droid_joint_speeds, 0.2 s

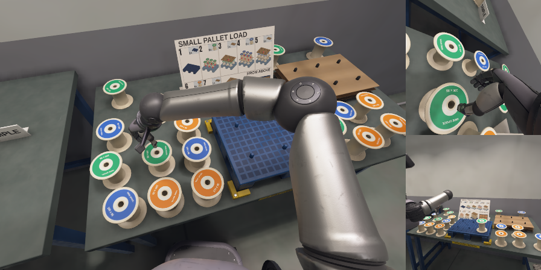R joints 107 2 69 91 -88 -42 26, 427 205 140, -3 -11 -99, 42 90 -11, 51, tips 12 7 104, 17 71 105, 4 71 105, -10 72 103. Torso joints 713. Base. Camera 123 5 635, 57 4 -82, 7 -100 0

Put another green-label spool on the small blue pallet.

[0.00, -0.02, -0.01, -0.01, -0.01, 0.01, 0.01, 0.37, 0.000, 0.000, 0.000, 0.000, 0.000, 0.000, 0.000, 0.000, 0.000, 0.000, 0.000, 0.000, 0.000, 0.000, 0.000, 0.00]
